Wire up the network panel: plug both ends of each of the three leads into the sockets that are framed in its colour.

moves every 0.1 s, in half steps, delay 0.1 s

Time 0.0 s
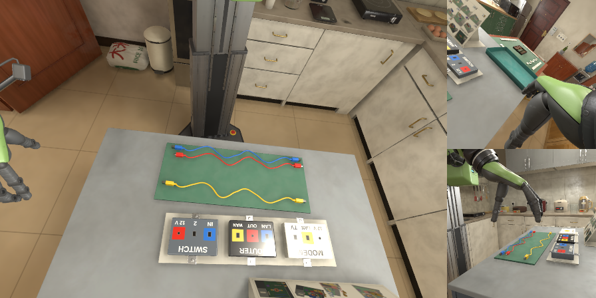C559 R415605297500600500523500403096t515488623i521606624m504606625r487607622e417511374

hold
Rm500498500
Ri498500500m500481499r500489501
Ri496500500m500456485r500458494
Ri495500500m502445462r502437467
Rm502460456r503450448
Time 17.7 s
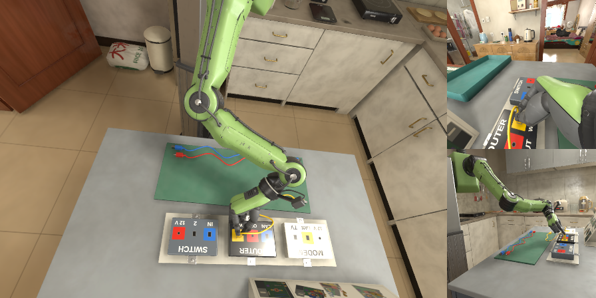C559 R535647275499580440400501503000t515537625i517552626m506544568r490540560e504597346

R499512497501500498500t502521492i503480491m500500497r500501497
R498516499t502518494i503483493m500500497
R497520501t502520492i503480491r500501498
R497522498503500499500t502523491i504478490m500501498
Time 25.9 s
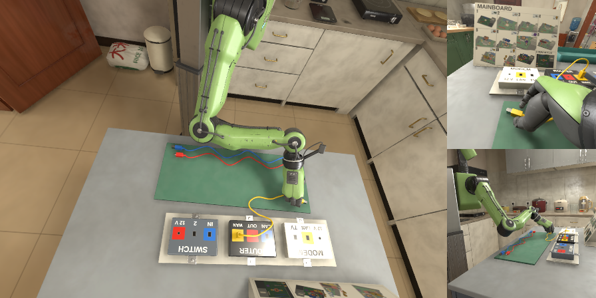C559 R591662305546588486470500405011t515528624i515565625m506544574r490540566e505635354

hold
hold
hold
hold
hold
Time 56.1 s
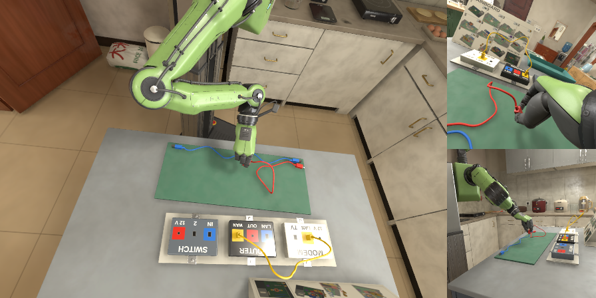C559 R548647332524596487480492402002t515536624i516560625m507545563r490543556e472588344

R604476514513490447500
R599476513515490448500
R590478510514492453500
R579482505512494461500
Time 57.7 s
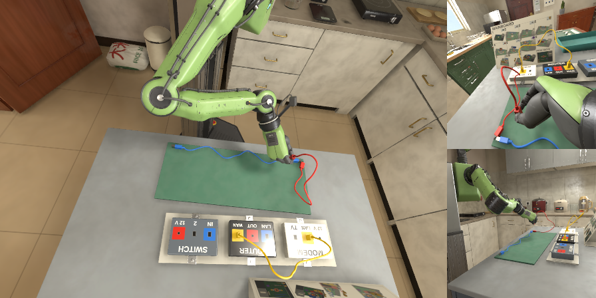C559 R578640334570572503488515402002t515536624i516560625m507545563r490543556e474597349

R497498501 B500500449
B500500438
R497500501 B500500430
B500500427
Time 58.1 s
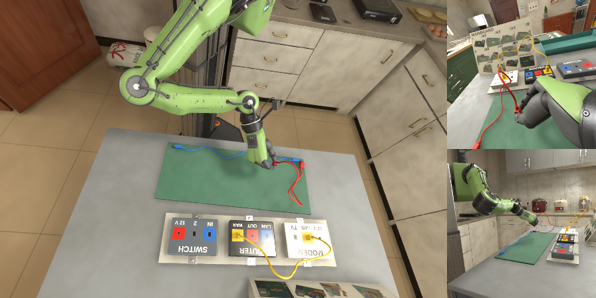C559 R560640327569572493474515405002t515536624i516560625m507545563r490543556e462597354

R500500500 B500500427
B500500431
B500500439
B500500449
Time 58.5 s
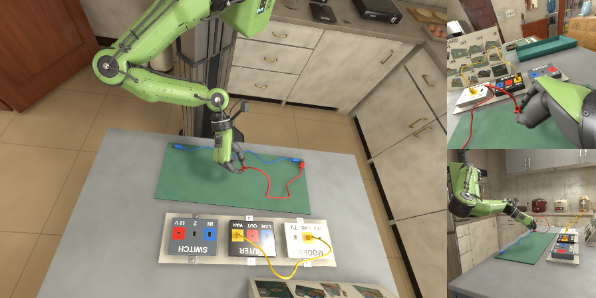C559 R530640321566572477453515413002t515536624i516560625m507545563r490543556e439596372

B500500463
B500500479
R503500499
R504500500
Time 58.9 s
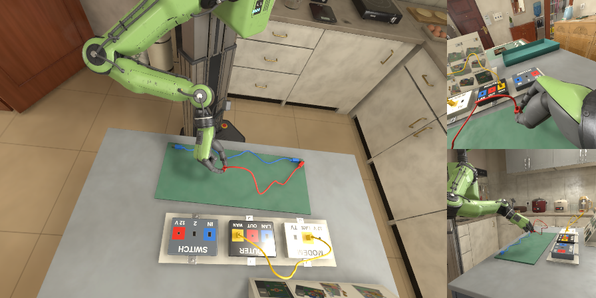C559 R521640321564572472447515417002t515536624i516560625m507545563r490543556e434596378

hold
hold
hold
R493500491499502502500
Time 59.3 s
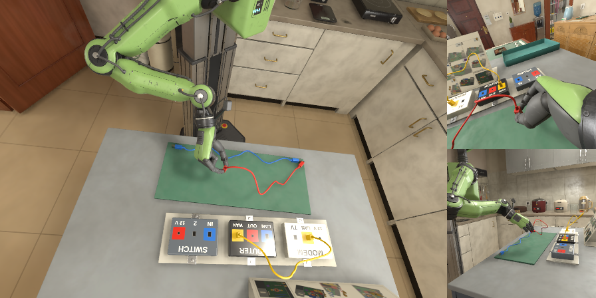C559 R521640321564572472447515417002t515536624i516560625m507545563r490543556e434598379

R483500478497506505500
R461502453495512509500
R442502433493516512500
R432504424492518514500
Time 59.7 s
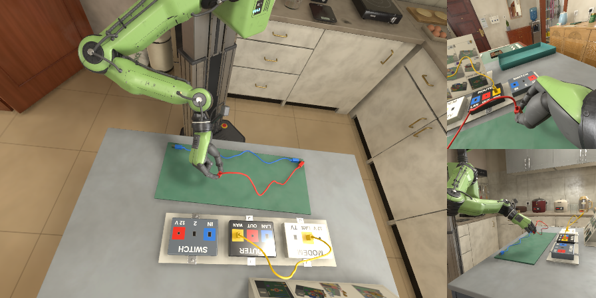C559 R514640312558574466440509420002t515536624i516560625m507545563r490543556e433589372

R429506424492520514500
R428506426492520514500
R426508430493518512500
R424510429492516509500
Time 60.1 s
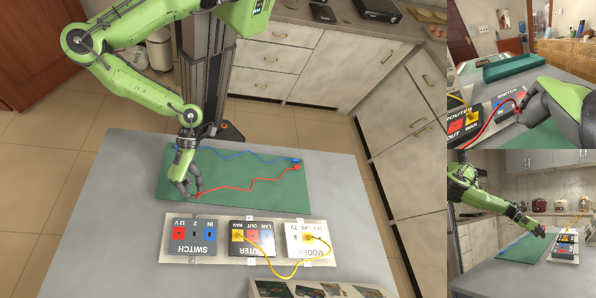C559 R498642296545577454430499429002t515536624i516560625m507545563r490543556e433578365

R427510428492514505500
R437514430496508500500
R452514436498500492500
R477510453500492488500
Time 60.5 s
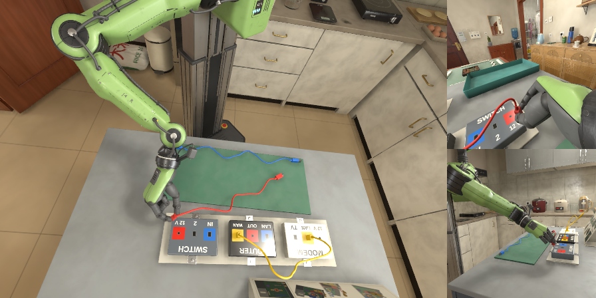C559 R485645281543575449426497433002t515536624i516560625m507545563r490543556e433573361

R497504470502488489500
R506502487501492494500
hold
hold
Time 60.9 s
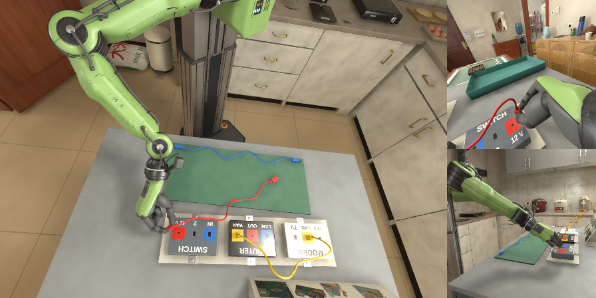C559 R485646277550573453430501429002t515536624i516560625m507545563r490543556e434572360

R500498500500500500500
hold
hold
R514504497497500493500
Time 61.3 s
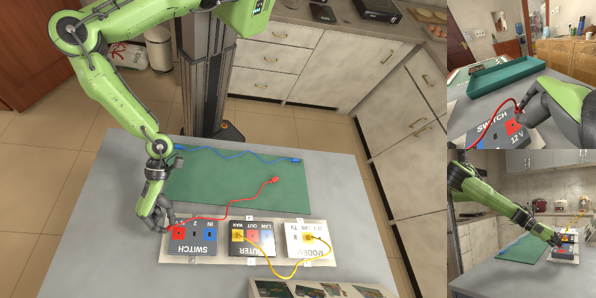C559 R485646277550573453430501429002t515536624i516560625m507545563r490543556e434572360

R527506493496500488500
R527512493496500491500
R523514493498500496500
R516514496
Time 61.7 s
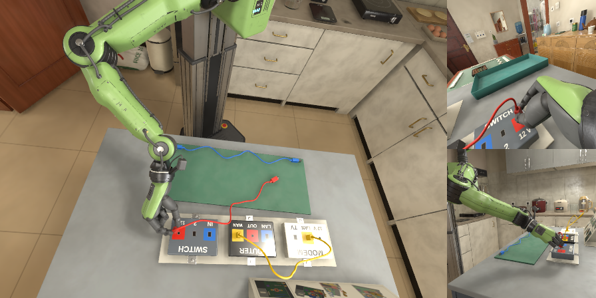C559 R490648276554568451430504428002t515536624i516560625m507545563r490543556e435586366

R508512498
hold
hold
hold
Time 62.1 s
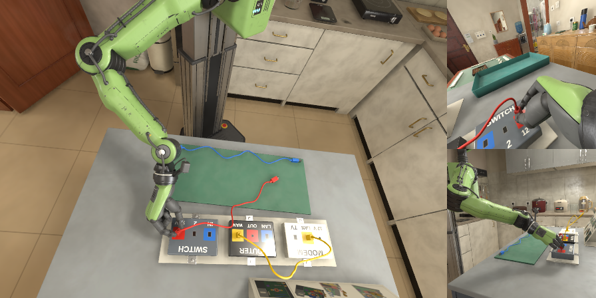C559 R490650276554568451430504429002t515536624i516560625m507545563r490543556e436590368

hold
R500500500
R497498501
hold
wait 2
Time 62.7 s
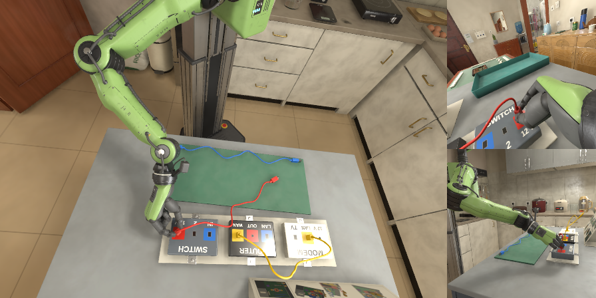C559 R490649276554568451430504429002t515536624i516560625m507545563r490543556e436589368

hold
R502506501
R502510501
R500510500
R500508500
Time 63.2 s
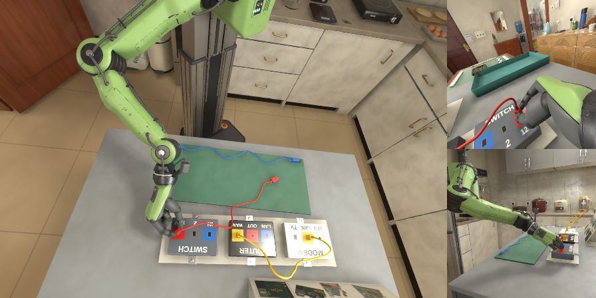C559 R490651276554568451430504429002t515536624i516560625m507545563r490543556e436591368

R500508500500500500500
R500508500
R500508500
hold
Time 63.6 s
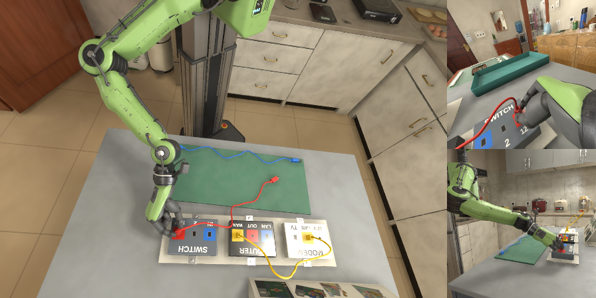C559 R490651276554568451430504429002t516536624i516560625m507545563r490543556e437592369

hold
hold
hold
R501508498t504528487i506473487
R501510498t504532484i506469484
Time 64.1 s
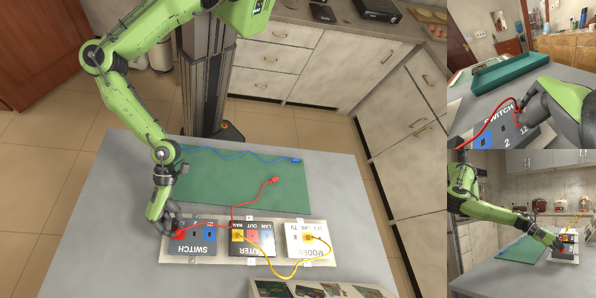C559 R490651276554569451430504429002t516536624i516560625m507545563r490543556e437593369

R500510500t504533484r500501499
R500512500i506468483
R499514502502500501500i506468483
R499518502
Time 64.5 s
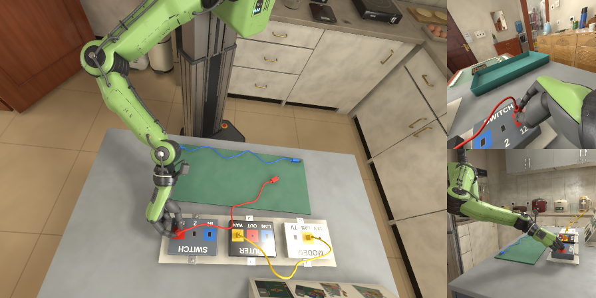C559 R490652276554568451430504428001t517537624i517560625m507545563r490543556e437593369

R499520502503500499500
R499520502
R500516500
R497518501
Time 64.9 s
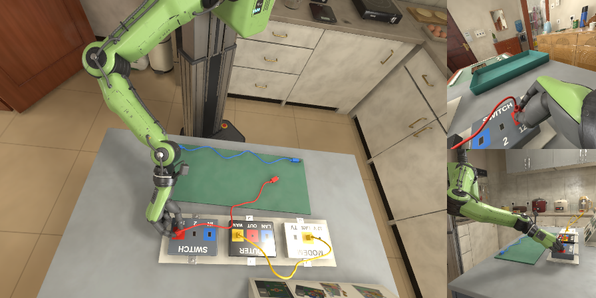C559 R490653276554568452430505428001t517537624i516560625m507545563r490544556e437594370

R496518500
R496518500
hold
R497518501
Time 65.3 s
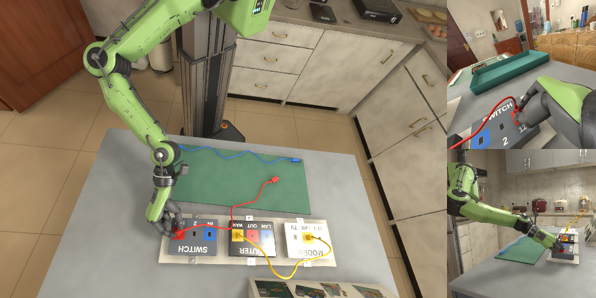C559 R490654276555568452431505428001t518536624i516559624m507545563r490544556e438595370

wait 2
R500508500
R502500501
R502498501500500500500
R502496501
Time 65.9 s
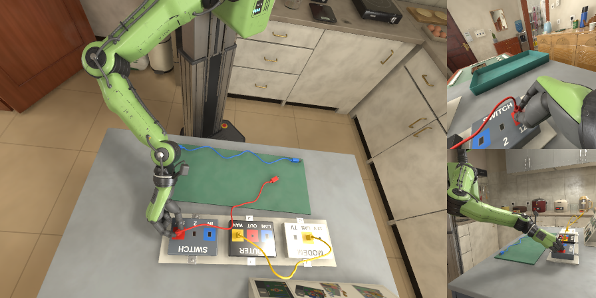C559 R490653276554569452430505428001t517536624i516559624m507545563r490544556e437594369

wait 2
Rt502518493i503483493
R500500500t501500500i500499500
Rt500498500i500501500
Rt500498500i500502500
hold
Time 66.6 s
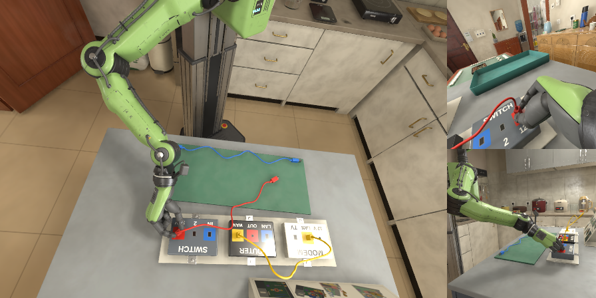C559 R490653276554569452430505428005t516534624i515562625m507545563r490544556e437594369

R499500502
R493488508
R485476514502502501500
R479472520503502502500i500499500
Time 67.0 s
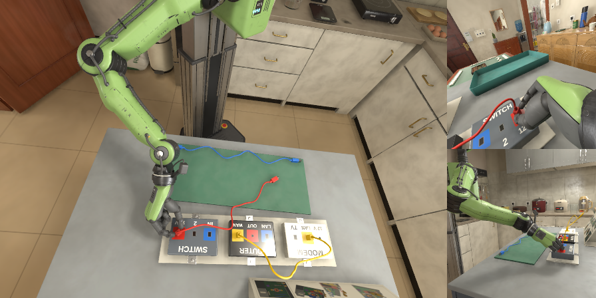C559 R489650277554569452430505429005t516533624i516563625m507545563r490544556e435587367

R478478522507502504500t500498500i500498500m500500502r500499502
R486488515i500499500m500499506r500499505
Rt499497500i499501500m500499504r500499505
Rm500498505r500499505
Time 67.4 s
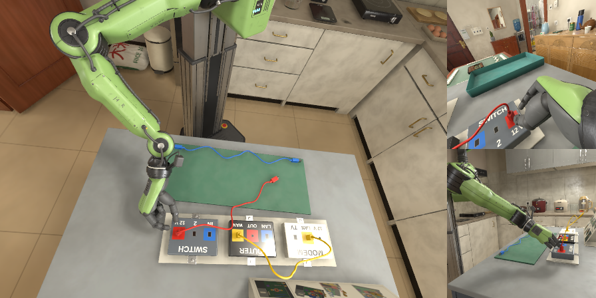C559 R486648280552571453429506430007t516531624i515562625m507544568r490542560e433573361

Rm499499504r500499505
Rm499499504r500499504
Rr500499503
R500496504499502506500t500498500i500502500m500500502
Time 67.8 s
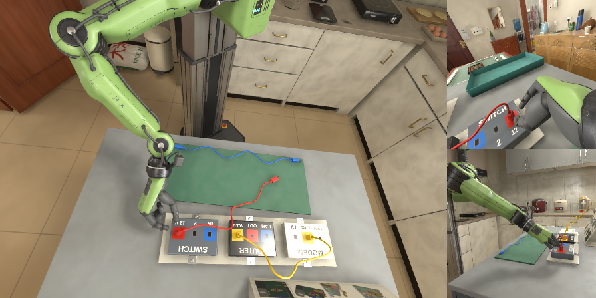C559 R486648280552571453429506430007t515530624i515563625m506542572r490541565e433573361

R501488510497502517500
R513476524496498530500m500501502
R532464547497492545500
R551458566498482546500
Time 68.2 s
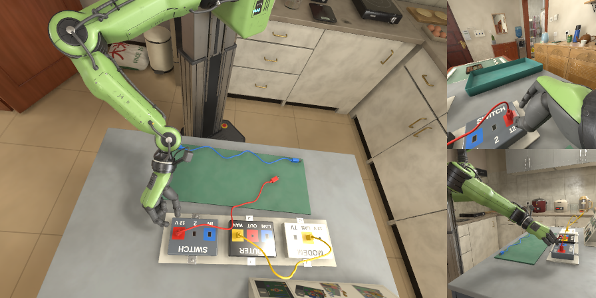C559 R488644285537579452431489428011t515528624i515565625m506543574r490541566e433573361

R567462575503474537500
R574466579507466527500
R575472580506464520500
R577476581507460516500
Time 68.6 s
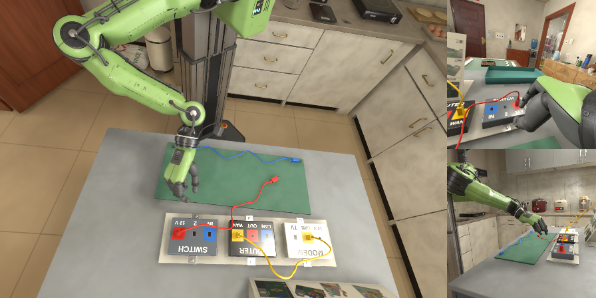C559 R502636302528588462452478415011t515528624i515565625m506543574r490541566e433576362

R576484583507458511500
R573494577505456510500
R567510564504454509500
R551522543502460508500
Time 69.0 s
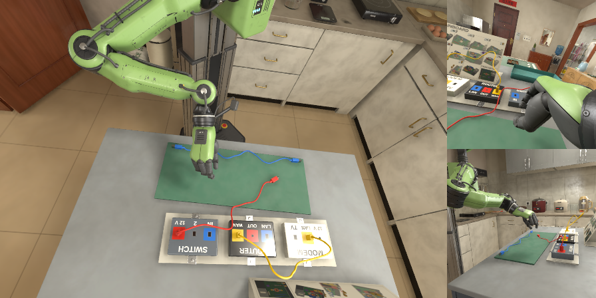C559 R517635318530592475483479404011t515528624i515565625m506543574r490541566e434591371

R534528521500470507500
R516524508500482504500
R506512501
hold
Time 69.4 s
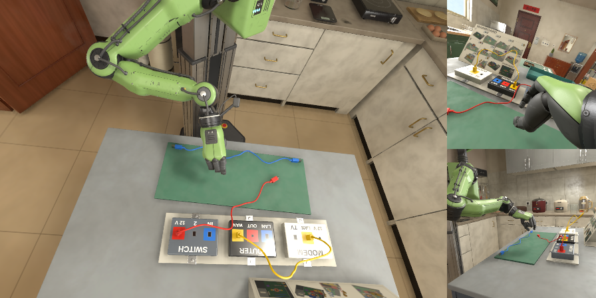C559 R522639321530593479498479402011t515528624i515565625m506543574r490541566e436598377

hold
hold
B500500508
B500500523
R502500501 B500500541
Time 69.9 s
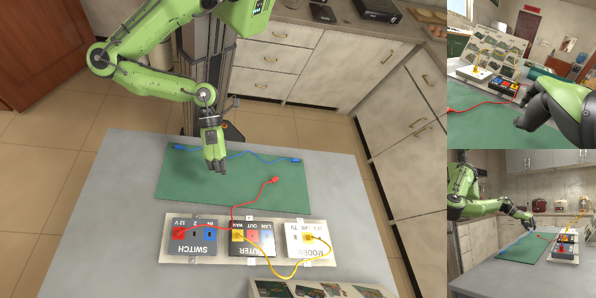C559 R522639321531593480498479402011t515528624i515565625m506543574r490541566e436598376

R504502500 B500500555
B500500565
B500500570
R502498501 B500500572
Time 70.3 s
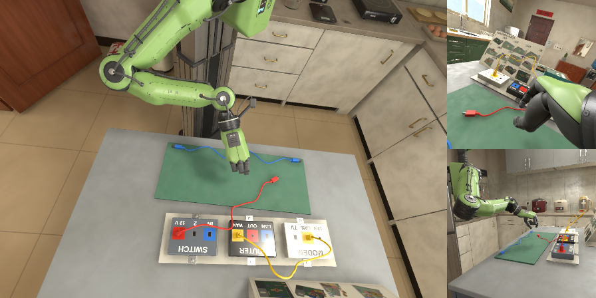C559 R542640323533593484513479403011t515528624i515565625m506543574r490541566e449599365

B500500569
B500500561
B500500549
B500500535
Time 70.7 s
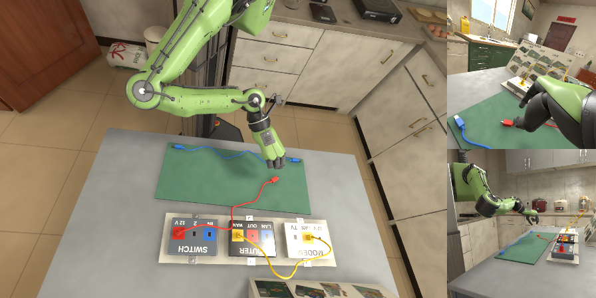C559 R570640330536593492533479408011t515528624i515565625m506543574r490541566e471600351

R497500501 B500500518
R497500498
hold
hold
